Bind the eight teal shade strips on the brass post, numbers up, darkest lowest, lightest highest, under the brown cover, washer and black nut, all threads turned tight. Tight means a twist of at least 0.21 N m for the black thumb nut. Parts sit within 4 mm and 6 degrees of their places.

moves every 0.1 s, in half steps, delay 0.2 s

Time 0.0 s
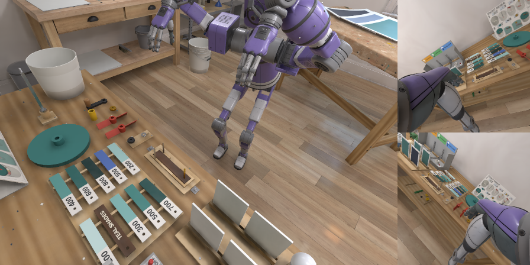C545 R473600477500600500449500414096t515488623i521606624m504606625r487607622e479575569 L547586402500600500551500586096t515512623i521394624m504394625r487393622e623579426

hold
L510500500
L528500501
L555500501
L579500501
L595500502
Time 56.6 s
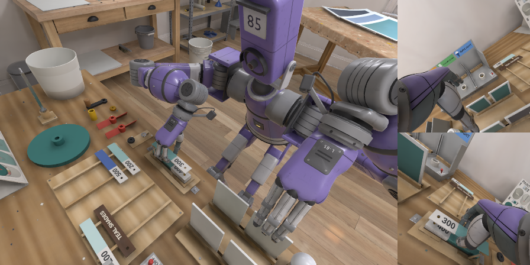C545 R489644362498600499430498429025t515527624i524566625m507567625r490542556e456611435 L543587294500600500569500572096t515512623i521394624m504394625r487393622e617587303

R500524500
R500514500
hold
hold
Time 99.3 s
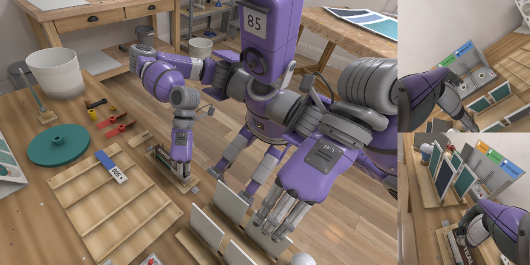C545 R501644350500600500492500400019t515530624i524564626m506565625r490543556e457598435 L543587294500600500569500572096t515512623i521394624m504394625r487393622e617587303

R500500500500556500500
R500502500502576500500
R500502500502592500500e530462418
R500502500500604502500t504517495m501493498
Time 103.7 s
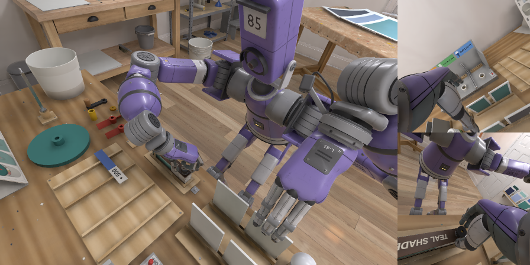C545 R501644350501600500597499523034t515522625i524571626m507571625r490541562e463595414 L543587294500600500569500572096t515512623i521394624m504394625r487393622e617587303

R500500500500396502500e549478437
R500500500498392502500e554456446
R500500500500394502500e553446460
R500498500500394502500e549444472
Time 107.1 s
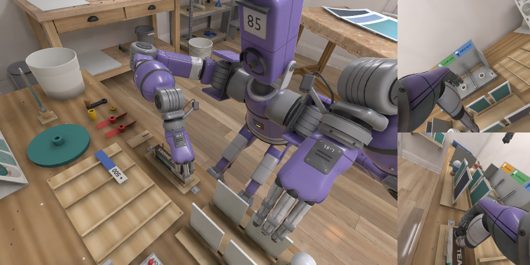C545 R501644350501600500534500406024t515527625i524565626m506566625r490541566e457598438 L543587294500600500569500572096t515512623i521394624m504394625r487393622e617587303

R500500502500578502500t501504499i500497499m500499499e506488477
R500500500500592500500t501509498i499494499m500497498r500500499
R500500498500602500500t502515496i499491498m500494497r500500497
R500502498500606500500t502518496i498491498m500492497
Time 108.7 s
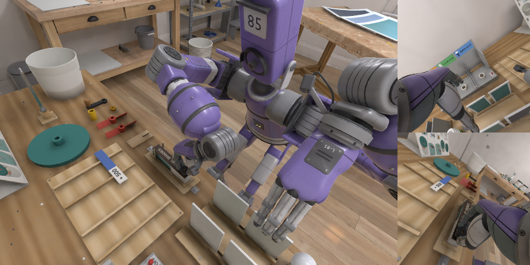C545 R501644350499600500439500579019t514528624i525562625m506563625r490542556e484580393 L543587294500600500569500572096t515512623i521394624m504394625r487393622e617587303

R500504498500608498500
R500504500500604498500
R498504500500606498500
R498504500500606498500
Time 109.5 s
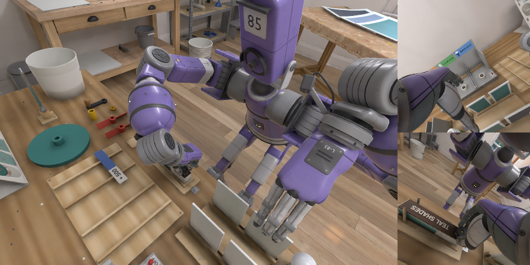C545 R501645350499600500580501560019t514528624i525562625m506563625r490542556e475585400 L543587294500600500569500572096t515512623i521394624m504394625r487393622e617587303

R498504500498606498500e458504590
R498504500498606498500e462512593
R498504502498606498500e470510592
R498504502498602498500e480506584
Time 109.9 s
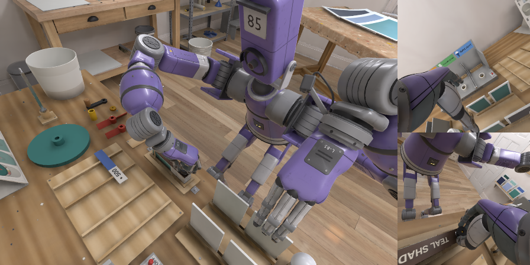C545 R501645350499600501599501485019t515528624i525562625m506563625r490542556e466584418 L543587294500600500570500572096t515512623i521394624m504394625r487393622e617587303

R500504500498596498500t505516496r500501500e495486566
R500502500498582498500e507472546
R500502500498552498500e506480525
R502502500498520500500
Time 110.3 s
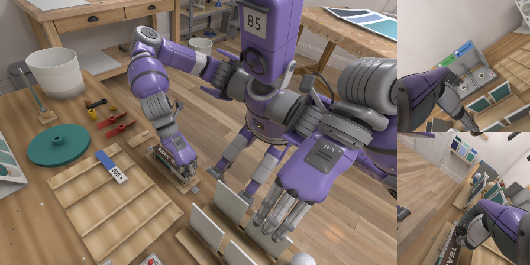C545 R501645350500600501563501423019t515528624i525563626m506563625r490543556e462583434 L543587294500600500570500572096t515512623i521394624m504394625r487393622e617587303

hold
hold
R500502500500496498500t503514497i498492498m499494498
R500500500500490498500t501506499i499497499m500498499
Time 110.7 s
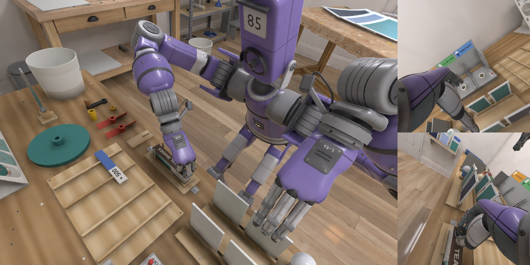C545 R501645350500600500551500414020t516528624i525562625m506562625r490543556e463580437 L543587294500600500570500572096t515512623i521394624m504394625r487393622e617587303

R500500500500472500500t500499500i500501500m500501500
R500500498500450500500
R498500498500426500500t499498500i500501500m500502500
R498500500500404498500t499498500i500502500m500502500
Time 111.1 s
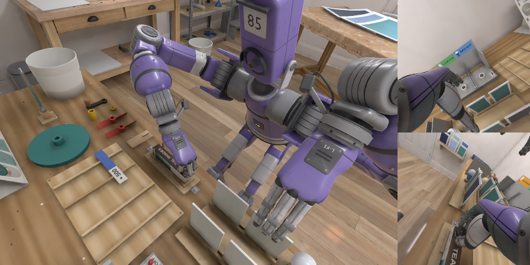C545 R501644350500600500563501422022t517526625i525564626m506563625r490543556e462583437 L543587294500600500569500572096t515512623i521394624m504394625r487393622e617587303

R500500500500396498500t499496500i500504500m500506500
R500500498500396500500i499507499m500507500r500498505
R502500500500394500500t499498500i499505500m500505500r500499505
R502500500500394500500i499502500r500499505
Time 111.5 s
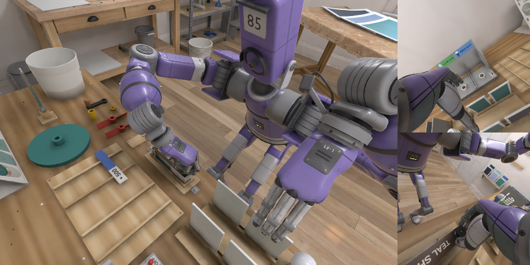C545 R501644350500600500598500482029t516523625i525568626m506567625r490543556e460594424 L543587294500600500569500572096t515512623i521394624m504394625r487393622e617587303

R500500500500392500500r500499505
R498500498500392502500t500501500r500499505e548492421
R500502498500396502500r500499504e556460434
R500500500500396502500e556450444
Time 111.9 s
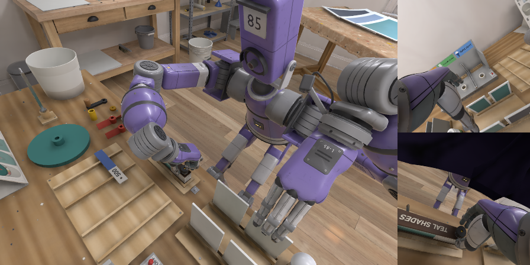C545 R501644350501600500581499559034t515522625i524571626m506571625r490541563e467598404 L543587294500600500569500572096t515512623i521394624m504394625r487393622e617587303

R500498500500396502500e549456462
R500498500500396502500e545454471
R498500500500392502500e535458486
R500500500498396502500e527456496
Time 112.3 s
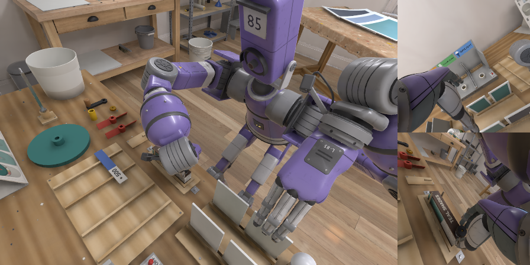C545 R501644350501600500514500599033t515523625i524571626m506571625r490541565e479590393 L543587294500600500569500572096t515512623i521394624m504394625r487393622e617587303

R500500500500396500500e517458509
R500498500500394500500
R500500500500396500500
R500500500500398500500r500500501e478482537
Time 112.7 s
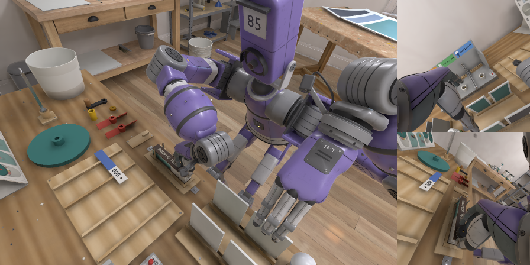C545 R501644350500600500438500579033t515523625i524571626m506571625r490541565e485580392 L543587294500600500570500572096t515512623i521394624m504394625r487393622e617587303

R500500500500396498500
R500500500500396498500
R500500500500398500500
R500500500500396500500
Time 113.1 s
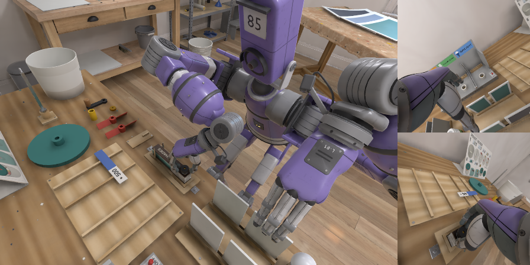C545 R501644349500600501401500511033t515523625i524571626m506571625r490541566e480577399 L543587294500600500569500572096t515512623i521394624m504394625r487393622e617587303

R500500500500396498500e436546580
R500500502498396498500
R498500502498396498500
R498500500500394500500
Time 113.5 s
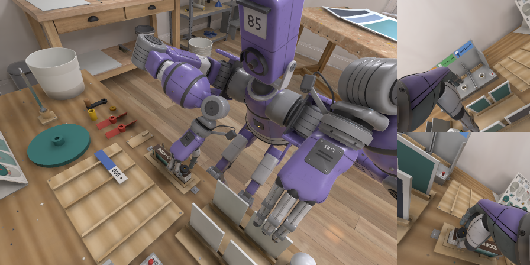C545 R501644349500600501423501436033t515523625i524571626m506571625r490541566e468582415 L543587294500600500569500572096t515512623i521394624m504394625r487393622e617587303

R498500500500396500500
R498502500500402498500
R498502500501410496500e487534538
R498500498498422498500
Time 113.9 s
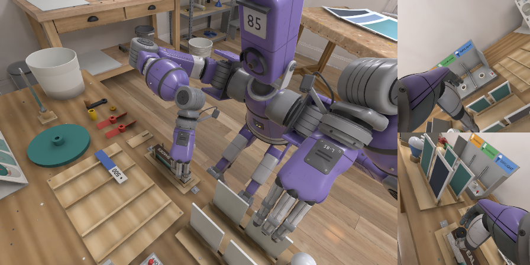C545 R501644350499600501500501400033t515523625i524571626m506571625r490541566e458594436 L543587294500600500569500572096t515512623i521394624m504394625r487393622e617587303

R498498498498448498500
hold
hold
R500502500500500500500
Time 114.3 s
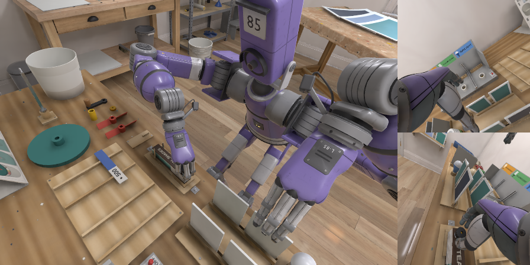C545 R501644349500600500538500407033t515523625i524571626m506571625r490541566e457598438 L543587294500600500569500572096t515512623i521394624m504394625r487393622e617587303

hold
Rt500503500i500497500m500499500
R500500500500502500500t500506500i500494500m500495500
R500500500500504500500i500494500
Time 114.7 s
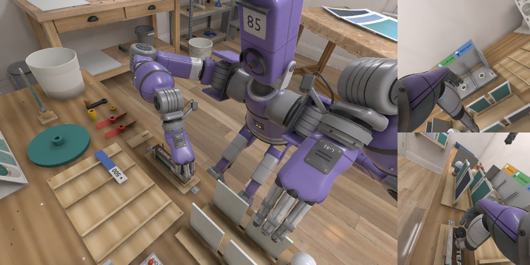C545 R501644349500600500538500407033t515523625i524571626m506571625r490541566e457599438 L543587294500600500569500572096t515512623i521394624m504394625r487393622e617587303

R500500500500506500500t500500499i500494500m500495500
R500500500500510500500i500494499m500495500
R500500500502528500500i500499499m500495500e504480499
R500500500502550500500m500495500
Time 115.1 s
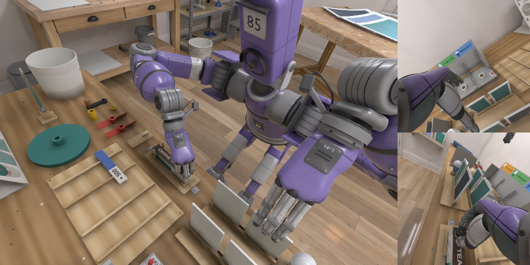C545 R501644349500600500535500406024t515526624i524565626m506565625r490541566e457598438 L543587294500600500569500572096t515512623i521394624m504394625r487393622e617587303

R502500500500574500500i500499500m500499500e506488479
R500500500500592500500t501507499i499495499m500498498r500500499
R500500500500602500500t501513497i499492498m500495497r500500497
R500500500500604502500t502516497i499492498m500492497
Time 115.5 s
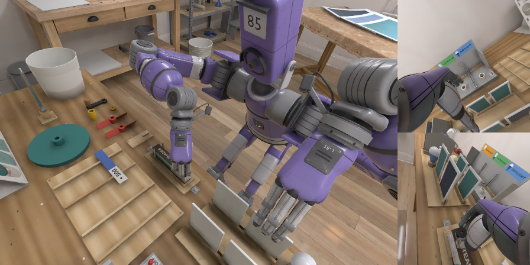C545 R501645350501600501491501400024t515524624i524563625m506562626r490541566e458595436 L543587294500600500569500572096t515512623i521394624m504394625r487393622e617587303

R500502500500604502500r500500497
R502502498502606502500m499492497r500500497e545462400
R502502498502606500500e557458404
R502502500502604500500r500500497
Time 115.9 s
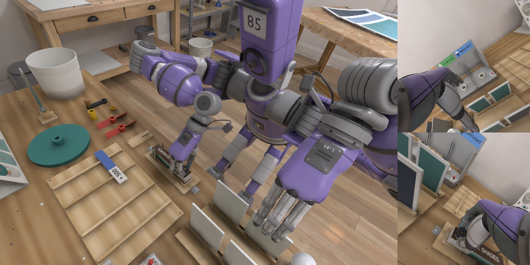C545 R501645350501600500424500435020t514526624i524561625m507562625r490541563e463589420 L543586294500600500569500572096t515512623i521394624m504394625r487393622e617587303

R502504500502606500500r500500497e557474426
R502504500502604500500e561466439
R502504500502606500500t504514496r500501497
R502504500502606500500e536504455
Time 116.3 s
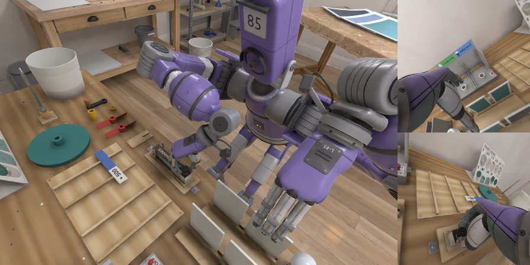C545 R501645350500600500402500518020t514527624i524561625m506562625r490541559e478580399 L543587294500600500569500572096t515512623i521394624m504394625r487393622e617587303

R502504498502604498500
R502504498502606498500r500501499
R500504498500604498500
R500504498500606500500
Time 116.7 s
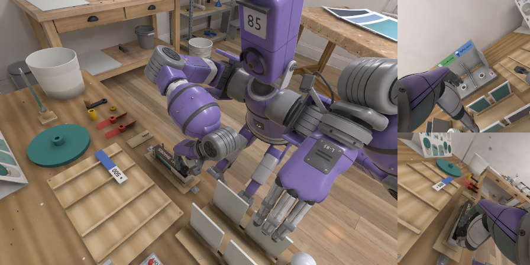C545 R501645350500600500436500577020t514527624i524562625m506562625r490542557e483581393 L543587294500600500569500572096t515512623i521394624m504394625r487393622e617587303

R502504498500606498500e489514502
R502504498500608498500
R500504498500606498500
R500504498498606498500i498492498r500501499
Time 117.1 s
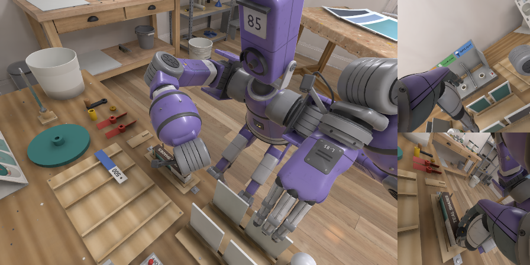C545 R501645350499600500510500599020t515527624i524562625m506562625r490542556e482585391 L543586294500600500569500572096t515512623i521394624m504394625r487393622e617587303

R498504498498606498500
R498504498498604498500
R498504500498606498500
R498504500498608498500
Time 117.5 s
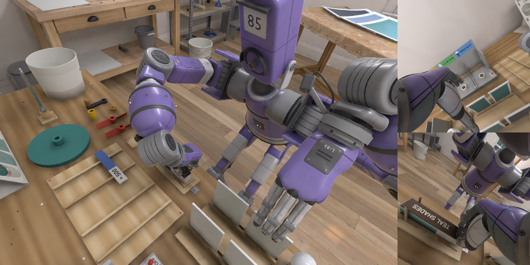C545 R501645350499600501578500563020t515527624i524562626m506562625r490543556e475586399 L543587294500600500569500572096t515512623i521394624m504394625r487393622e617587303

R498504500498608498500e460496593
R496504499498608498500e462508595
R496504499498608500500e468510594
R496504499498608500500e479502588
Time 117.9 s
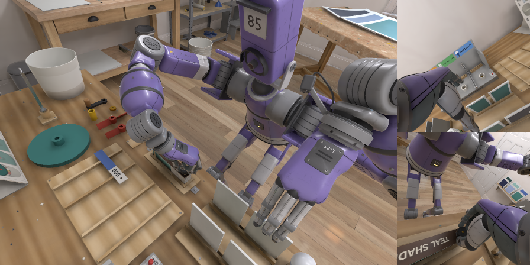C545 R501645350499600501599501489020t515527624i524562626m506562625r490543555e466584416 L543587294500600500569500572096t515512623i521394624m504394625r487393622e617587303

R498502500498600498500e492490570
R498502502498584498500t502513497i499491497m500493498e504478547
R500502500498554498500
R500502500498524498500
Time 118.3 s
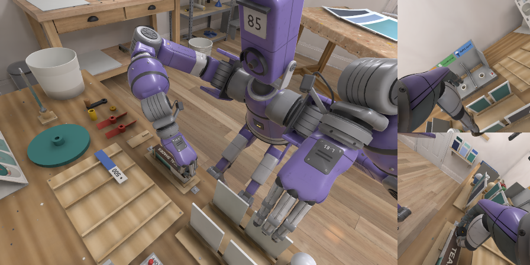C545 R501645350500600501565501424020t515527624i524562626m506562625r490543555e462584434 L543587294500600500569500572096t515512623i521394624m504394625r487393622e617587303

R500502500500506500500
hold
hold
R500502500500496500500t503512497i498493498m500494498
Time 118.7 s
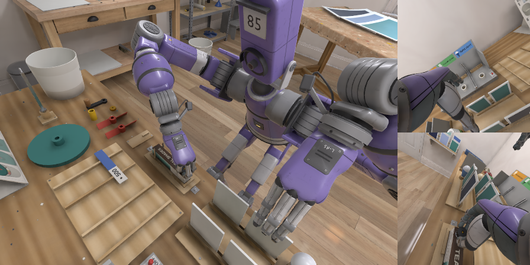C545 R501645349500600500551500414020t514527624i524561625m506562625r490543555e463580437 L543587294500600500569500572096t515512623i521394624m504394625r487393622e617587303

R500500500500490500500t501506499i499497499m500497499
R500498500500472498500t500499500i500501500m500501500
R498498500500450500500
R498500500500424500500t499499500i500501500m500502500
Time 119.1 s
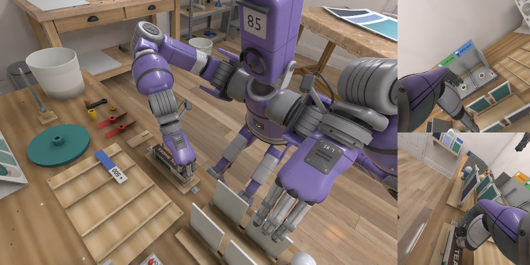C545 R501645350500600501555501417021t515526624i524562625m506562625r490543555e463581437 L543587294500600500570500572096t515512623i521394624m504394625r487393622e617587303

R500500500500404500500t499498500i500501500m500502500
R500500500500394498500t500496500i500502500m500504500
R500500500500394498500i500507499m500507500r500498504
R500500500500392500500t501499500i499507499r500497506
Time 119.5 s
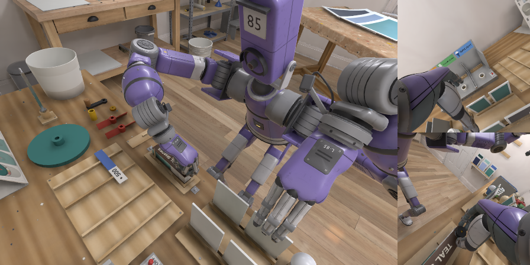C545 R501645350500600501593501463026t514524624i524565626m506564626r490543555e460591428 L543587294500600500569500572096t515512623i521394624m504394625r487393622e617587303

R500500500500394500500r500497507
R500502500500392500500i500501500r500499506
R500502498500394502500m501500500r500500505e547492423
R500500498500396502500e556460434
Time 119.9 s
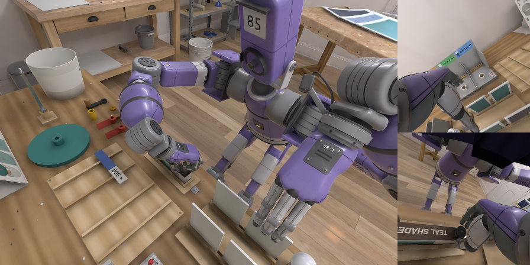C545 R501645350501600500591499542034t515522624i524572625m506571626r490540562e465597409 L543587294500600500569500572096t515512623i521394624m504394625r487393622e617587303

R500500500500394502500i500499500e556452444
R500500502500392502500e551452460
R498500500500394502500e545452475
R498498500500394502500
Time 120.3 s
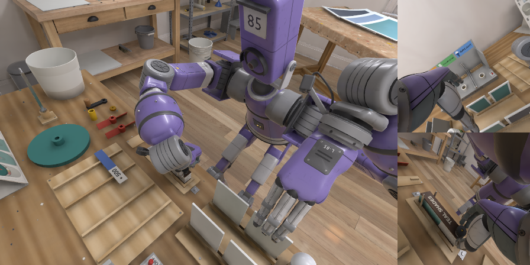C545 R501645350501600500534499594033t515522624i524571625m507571625r490540566e476592394 L543587294500600500569500572096t515512623i521394624m504394625r487393622e617587303

R500500500498394502500e525458498
R500500500498394500500e519452509
R502500500500394500500
R500500500500396500500
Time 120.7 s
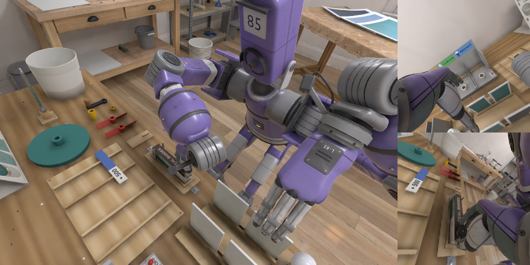C545 R501645349500600500456500590033t515522624i524571625m507571625r490540566e483583391 L543587294500600500570500572096t515512623i521394624m504394625r487393622e617587303

R500498500500396500500e478482537
R500498500500396500500
R500500500500394500500
R500500500500396498500
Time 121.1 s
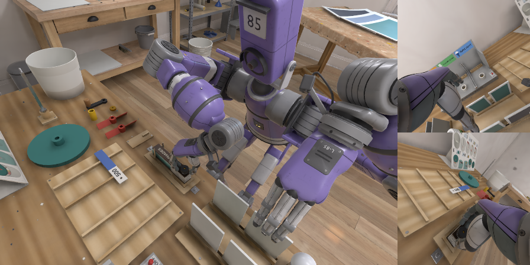C545 R501645349500600500402500520033t515522624i524571625m507571625r490540566e480577399 L543587294500600500570500572096t515512623i521394624m504394625r487393622e617587303

R500500500500396498500e443522574
R500500500500396500500e436546580
R500502502500396500500
R498502502500394498500
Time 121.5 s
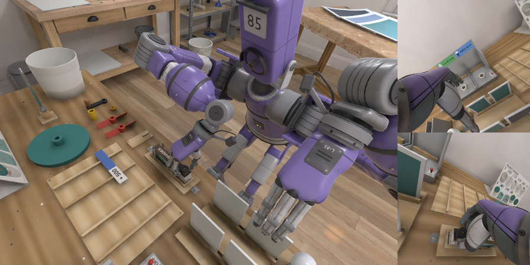C545 R501645349500600501412501453033t515522624i524571625m507571625r490540566e471579410 L543587294500600500570500572096t515512623i521394624m504394625r487393622e617587303

R498500502500394498500
R498500500498398498500
R498500500498402498500e481536564
R498500500500410498500
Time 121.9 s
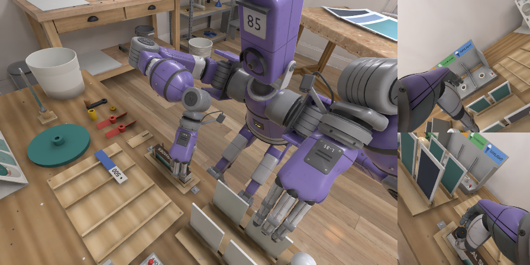C545 R501645350500600501472501404033t515522624i524571625m507571625r490540566e461590429 L543587294500600500570500572096t515512623i521394624m504394625r487393622e617587303

R498500498500420498500
R498500498498448498500
R498500498498480498500
R500500500500496500500
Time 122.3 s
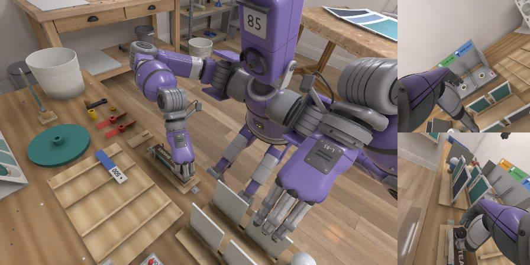C545 R501645350500600500534500406033t515522624i524571625m507571625r490540566e458597438 L543587294500600500569500572096t515512623i521394624m504394625r487393622e617587303

hold
Ri500499500m500498499
R500502500500502500500t500504501i500496501m500494500
R500500500500504500500t500504500i500496500
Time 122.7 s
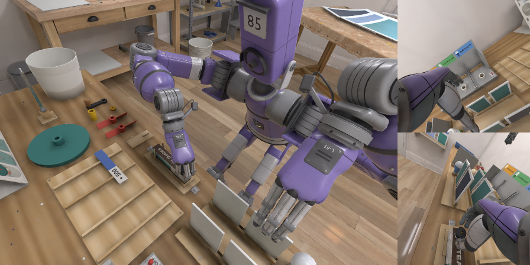C545 R501645350500600500538500407033t515522624i524571625m507571625r490540566e457598438 L543587294500600500569500572096t515512623i521394624m504394625r487393622e617587303

R500500500500506500500t500504500i500495500
R500500500500510500500t500500499i500494500m500495500
R500500500502528500500m500495500
R500500500502552500500t500499500i500495500m500494500
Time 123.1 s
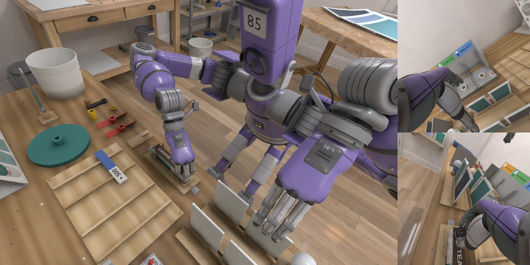C545 R501645350500600500535500406025t515525624i524566625m507565625r490540566e457598438 L543587294500600500569500572096t515512623i521394624m504394625r487393622e617587303

R502500500500574500500t501505500i499498499m499498499e505484481
R500500500500590500500t501512498i499497498m499497497r500500498
R500502500500600500500t502516496i498494497m499493496r500500497
R500502500500604502500
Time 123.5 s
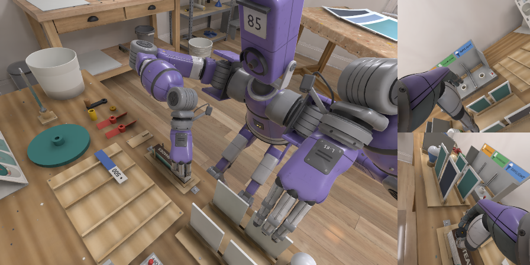C545 R501645350500600501492501400022t515525624i524562625m506562626r490540566e458595436 L543586294500600500569500572096t515512623i521394624m504394625r487393622e617587303

R500500500500606502500t502514497i499492498m500491497r500500497
R500502498500606500500r500500497e549458403
R502502498500606500500
R502502500502608500500r500500497e555476412
